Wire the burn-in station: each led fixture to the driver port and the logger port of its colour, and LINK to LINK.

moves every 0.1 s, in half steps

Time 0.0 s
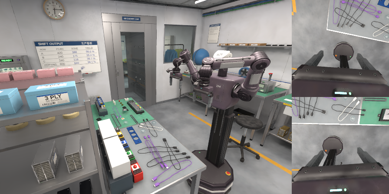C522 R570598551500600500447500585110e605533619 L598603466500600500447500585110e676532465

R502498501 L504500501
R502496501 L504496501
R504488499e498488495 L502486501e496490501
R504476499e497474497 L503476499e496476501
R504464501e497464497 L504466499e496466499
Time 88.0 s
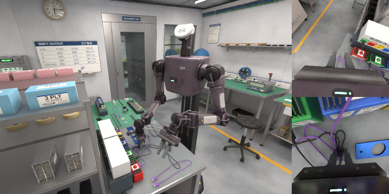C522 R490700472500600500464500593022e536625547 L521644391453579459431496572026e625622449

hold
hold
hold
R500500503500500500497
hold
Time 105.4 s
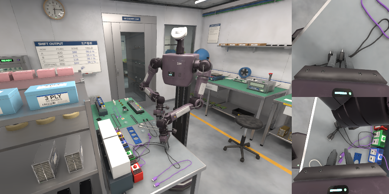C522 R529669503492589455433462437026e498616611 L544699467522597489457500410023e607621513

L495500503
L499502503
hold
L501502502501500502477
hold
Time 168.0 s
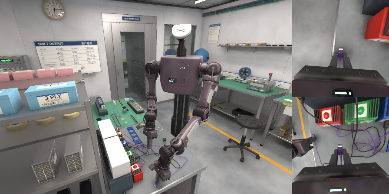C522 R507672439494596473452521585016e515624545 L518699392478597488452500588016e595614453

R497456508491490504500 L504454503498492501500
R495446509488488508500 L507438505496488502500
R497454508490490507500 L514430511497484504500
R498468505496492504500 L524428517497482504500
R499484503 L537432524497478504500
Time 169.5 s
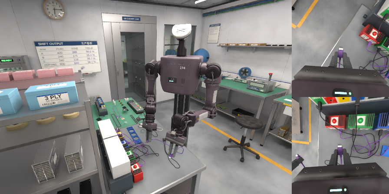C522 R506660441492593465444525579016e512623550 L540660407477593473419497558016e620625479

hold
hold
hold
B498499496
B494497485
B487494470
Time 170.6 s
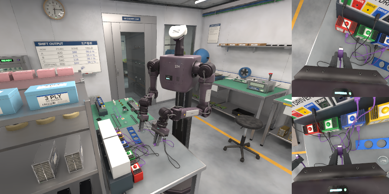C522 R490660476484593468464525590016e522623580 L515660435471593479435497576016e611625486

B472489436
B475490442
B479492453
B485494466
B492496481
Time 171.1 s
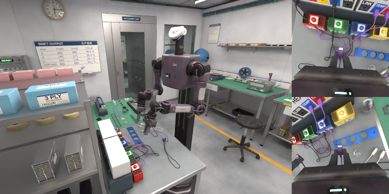C522 R484660508478593471483525595016e536623603 L500659463468593485452498588016e604625493

hold
hold
hold
hold
hold
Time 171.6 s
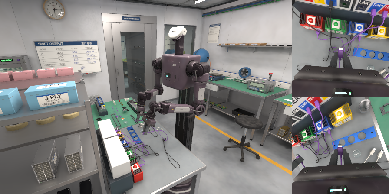C522 R483660509478593472484525595016e537623604 L499660463468593486453497588016e603625494

hold
hold
hold
hold
hold
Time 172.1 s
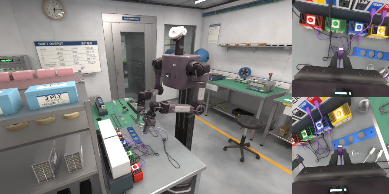C522 R484660509477593472484525595016e537623604 L499660464468593485453497588016e603625494

hold
hold
hold
R492500501502498501500 L495506496501500498500
R477500500504496501500 L487514490501502496500
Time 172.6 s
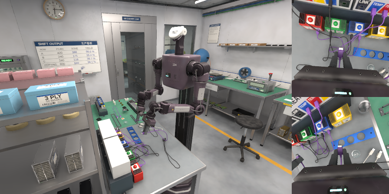C522 R482660509477593473482524596016e537623604 L498661463468594486453497588016e602625494

R457500497508492503500 L473526479501504493500
R435500495511486506500 L462538471502504491500
R422500495514484505500 L459550468502504491500
R418500495515484504500 L462558471501502493500
R417500496515484504500 L470560479501502496500
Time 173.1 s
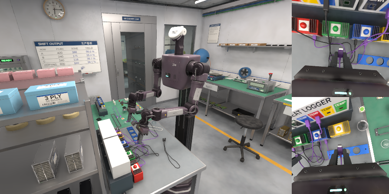C522 R462661508477595481469511594016e530625591 L488674455476596488456500590016e589623489

R417498496514482505500 L480560487
R420502496514484505500 L488560493500500500500
R423508491512486504500 L491556495
R434518487508490503500 L490550497
R449524483504494501500 L491542498
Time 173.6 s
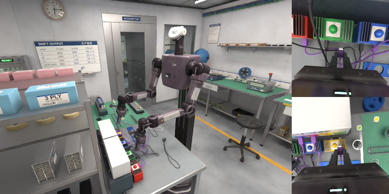C522 R441664505476596488456500590016e516622579 L484691453476597489456500590016e583621485

R467520487502498501500 L494530501
R482512491 L498520503
R495506496 L500508503
hold
hold
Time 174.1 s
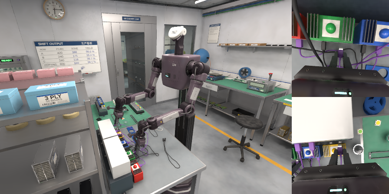C522 R437667503476596488456500590016e512620576 L483695454476596488456500590016e581620484

L503498500
hold
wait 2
R493498499 L496498495
R484498498 L490498490
R482498496 L486498489
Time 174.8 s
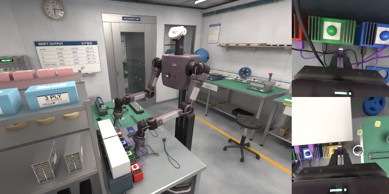C522 R435667503476596488456500590016e510620575 L482695452476596489456500590016e579619484

R484498495 L485500491
R483498492499500502500 L482498491499500502500
R480498490 L480500490498500503500
R474498488499500504500 L474500488
R469498484498500506500 L471500485498500503500
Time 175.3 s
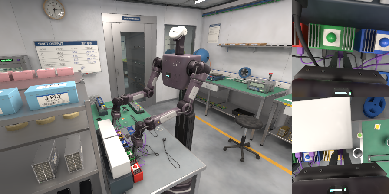C522 R431667501476596489456499590016e507617572 L478695450476596488456500590016e573616482

R474498488 L474500488
L474500488498500506500
hold
hold
R482498491496500505500 L483500492
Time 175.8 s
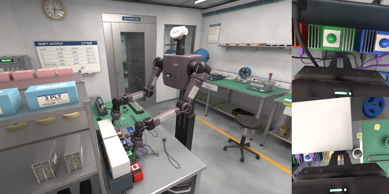C522 R431667501476597490456499590016e506617571 L478695450477597488456500590016e572615482

R491498495 L491500495499500504500
R498498499496500502500 L498500499499500502500
R503498502497500500500 L503500502499500502500
R503498502 L505500504
R503498502
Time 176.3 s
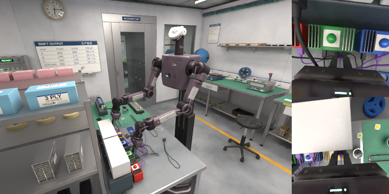C522 R431667501477597489456500590016e508618573 L478695450476596488456500590016e575617482

hold
hold
hold
hold
R506498505
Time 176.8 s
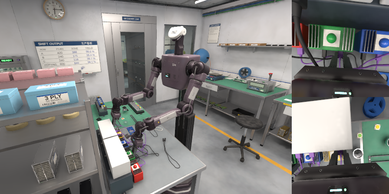C522 R431667501476596488456500590016e508618573 L478695450476596488456500590016e576618483

hold
L506498502
hold
hold
R506496505501500498514 L506498502501500498514
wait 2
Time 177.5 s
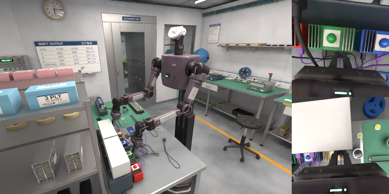C522 R431667501476596488456500590016e509619573 L478695450476596488456500590016e576618483

hold
hold
hold
hold
hold
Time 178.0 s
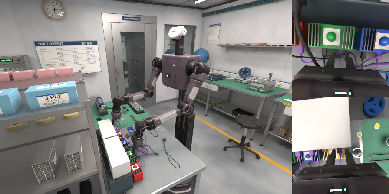C522 R432667502476596488456500590030e509619574 L479694451477597488456500590030e576617483

R503494500 L502494501
R508482503 L508480503
R514466511 L512460507
R521448519 L516440512499502502500
R518452519 L513446513e518506496
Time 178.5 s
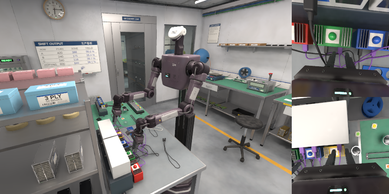C522 R434660504476596488456500590030e511620575 L480686452476596488457500590030e580619484

R510478510 L506472505e504496475
Le495488464
Le494484459
Le492482458
L503498502e490480457
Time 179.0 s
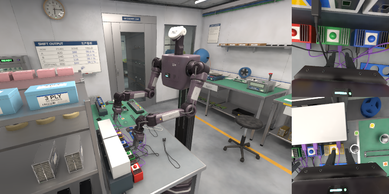C522 R435657505477597488456500590030e511620575 L481683452476596488457501590030e581617475

Le488478457
Le484474455
Le485476463
hold
L502500501
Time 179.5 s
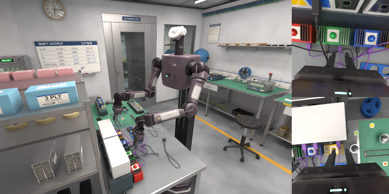C522 R435657505476596488456500590030e511620575 L481683453476596488457501590030e579612466

R506498512 L504488508500502500497
R517496546500500503500 L506452525498506503497
R530498579499500504500 L507426546496510505500
R534506593 L507428569496516505500
R533514597499500502500 L505444588496522502500
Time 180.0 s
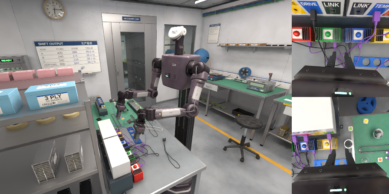C522 R440658519474596488456500590030e522624585 L482671462472595488464501593027e582615470

R530518595499500502500 L504464599494526501500
R530518592499500502500 L503480604496528499500e490508525
R530518592500500503500 L504490605498528499500e489506524
R531518593e565496520 L506494606498528499500
R533520594e564492509 L509498609497528498500
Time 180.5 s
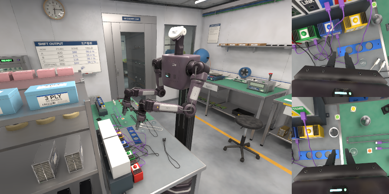C522 R449663546473595487456500590030e543624594 L483665491470595492490505599027e581618478

R533522591 L506500609497528500500
R529522583503502500500 L508500607497528500500
R526520568 L507504605498528499500
R517516546504500498500 L507512605500528497500
R509512527 L509522603500526497500
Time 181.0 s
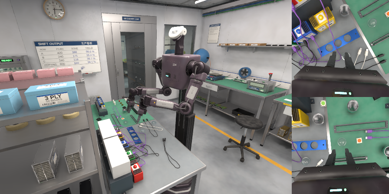C522 R456669566473596489456498590030e556621593 L485666521470595498517507598027e575618484

L508538597502526497500
L507552589504524495500
L509562570506520492500
L508560552508514493500
L507546533506510495500e478490508
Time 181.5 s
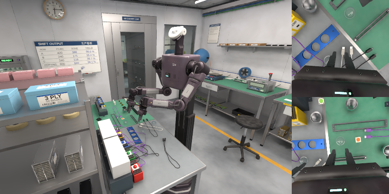C522 R456670568473596489456498590030e557621593 L486681544476597507537502593027e568615489

L505528516e479490501
L504510505501502498500e487494500
R503498500
hold
hold
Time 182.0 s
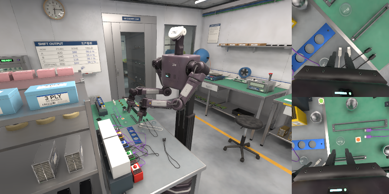C522 R456669568473596489456498590030e557622593 L486685546477597509539501592027e565614489

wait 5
R501498498 L504500498
R500498497
hold
hold
L503500500
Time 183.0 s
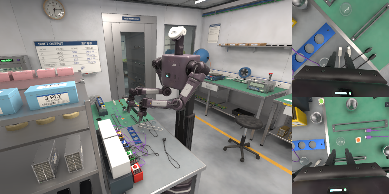C522 R455670567474596489456498590030e556622593 L486685545477597509539501592027e565614489

L506506499502500501500
L508518496
L512534494
L512546494502502501500
L510544497
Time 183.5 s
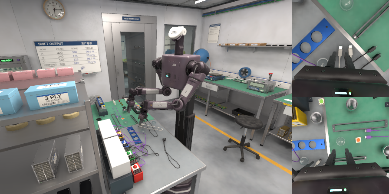C522 R455669567473596489456498590030e556622593 L488693545477597510540500592027e566614488

L507538498
L504528501
L503518500
L502508501
L503502500
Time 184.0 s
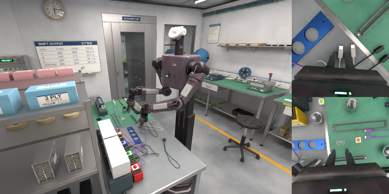C522 R455669567473596489456498590030e556622593 L489700544477597510540500592027e566614489

hold
L503500500500500500473
R503498500
hold
hold
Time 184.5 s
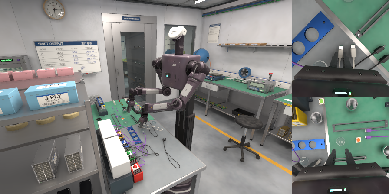C522 R456669567473596489456498590030e556622593 L489700544477597510540500592014e566614489

hold
hold
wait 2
L503492500501496498500
L503482500503490500500
L502464501503482500500
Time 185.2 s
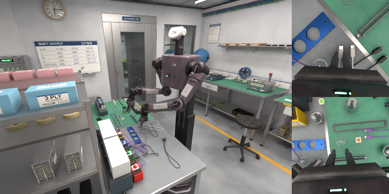C522 R455670567474596489456498590030e556622593 L489697544477597510535499594014e567615488

L504450498503476500500
R510500497500504500500 L515446491504470501500
R518500494501510498500 L525448481504466501500
R531502489500518497500 L539454472504466501500
R545504484500526497500 L549462467506466502500
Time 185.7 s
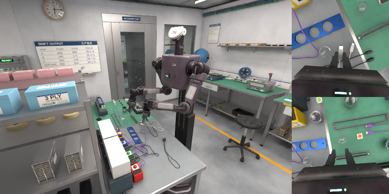C522 R460670565474596492466499594030e558621599 L495683540474596507505494600014e578619486

R555504482500532497500 L554464463506466502500e567514476
R559506480500534497500 L557466463506466502500
R558512477498534499500 L555468465506466502500
R560518478498534499500 L554468463506466502500
R560524478500536497500 L554466463506466502500
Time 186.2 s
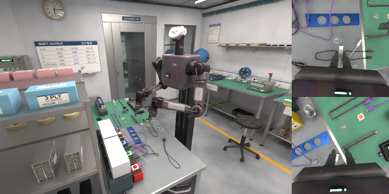C522 R476674560475597500499499600030e552613624 L510674529470595503473488595014e598622480

R558530477500536497500 L554466463506466502500
R554538479498532499500 L554466463508468503500
R551542484500528500500 L554466463508468503500
R538534487499520502500 L553470465506470502500
R523522493499512502500 L546474470506472502500
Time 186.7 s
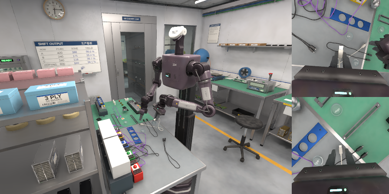C522 R488684555476597507525500597030e534610633 L524665519467594500446481582014e617620476

R512510497498506499500 L532480479506480502500
L519488489503490502500
L508494496500496500500
L503498500500498500500
L502500501
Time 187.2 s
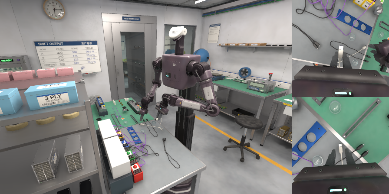C522 R489685555476597506526500597030e535611633 L527662517466594500439478576014e623618474

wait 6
L502500501
hold
L502500501
hold
hold
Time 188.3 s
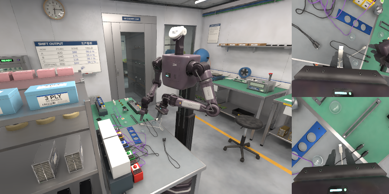C522 R489685555476597506526500597030e535611633 L527663517466594500439478576014e623618474

R503508500
R506520499502498501500
R510536500
R511548499500498500500
R508548499
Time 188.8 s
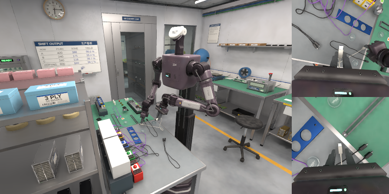C522 R491694555476597507525499597030e534612631 L527663517466594500439478576014e623618474

R506540499
R504530501
R503520500e497502498
hold
R502502501
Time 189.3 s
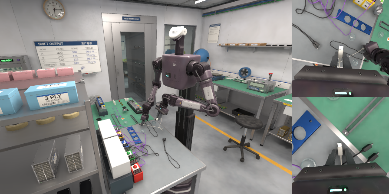C522 R491700555476597507525500597030e534613629 L527663517466594500439478576014e623617474

hold
R502502501500498500470
hold
hold
hold
hold
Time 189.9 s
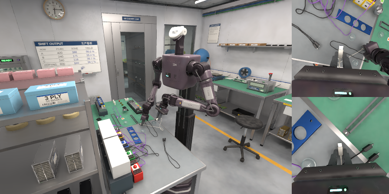C522 R491700554476597506524500597015e534613629 L527663517466594500439478576014e623618474

hold
R502502504
hold
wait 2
R502490504500498500500 L497496490497504500500
R502474504500496500500 L494492475494506501500
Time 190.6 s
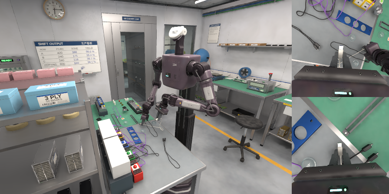C522 R491698555476597506523500597014e534613630 L526662515466594499441479578014e623618474

R500446500499490502500 L491488453492510501500
R501426498497486500500 L487484429487516500500
R501412493497482500500 L484480414483520499500
R497410488496480502500 L481478404480522500500
R488416470495474504500 L477478399479522501500
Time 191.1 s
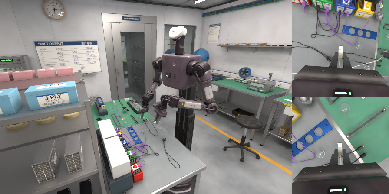C522 R490677552475597498506504600014e536608636 L522657493464593492456491589014e626621489

R479426448495470504500 L477478399480520500500e458516544
R470440428495468504500 L477476399480520500500e444518543
R464452419495466506500 L479478400481520498500e440514532
R462458415494466508500 L476480400481518498500
R462458415494466508500 L472480402484516498500
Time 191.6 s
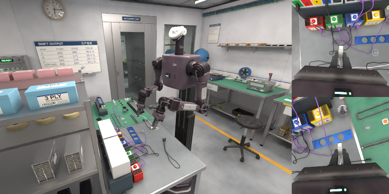C522 R480662531472595485474508596014e537617622 L514652465463591483474508596014e612624498

R465458415494466508500 L468482404487510497500
R465458412495468509500 L464486406488504499500
R467466409495472509500 L457490408493498499500
R470472405497476508500 L453494410497494500500
R473482405499480504500 L448498417500486503500
